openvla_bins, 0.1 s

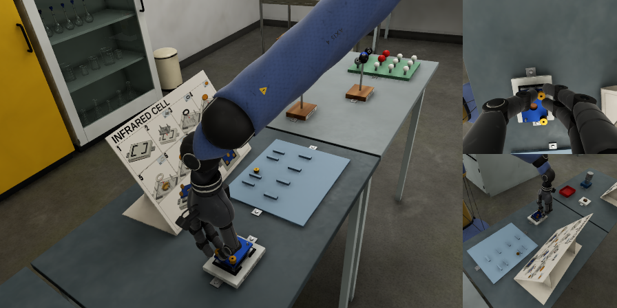R -30 210 811, 9 82 57, -71 -34 61, 7, tips 0 -15 177, 15 14 178, -15 14 179. Camera 684, -10 -82 -57

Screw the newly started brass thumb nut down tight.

128 128 128 129 134 132 4 128 125 128 128 126 128 128 129 127
